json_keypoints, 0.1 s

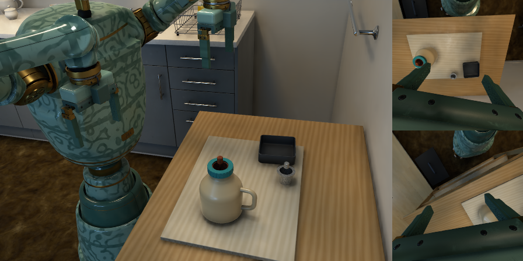R 330 -248 282, 0 0 -100, 0 100 0, 110. L 473 58 368, 0 0 -100, 0 100 0, 110. Base. Camera 901 -698 699, -47 70 -54, 85 53 -6
{"right": {"points": [330.0, -248.5, 402.2, 329.8, -313.4, 282.2, 329.8, -183.4, 282.2]}, "left": {"points": [473.5, 58.4, 487.8, 473.3, 123.4, 367.8, 473.4, -6.6, 367.8]}, "base": [0.0, 0.0, 0.000]}

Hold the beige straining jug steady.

{"right": {"points": [328.8, -248.6, 402.5, 328.8, -313.5, 282.5, 328.8, -183.5, 282.5]}, "left": {"points": [472.3, 58.2, 488.3, 472.2, 123.2, 368.4, 472.3, -6.8, 368.3]}, "base": [10.7, -2.0, -0.002]}
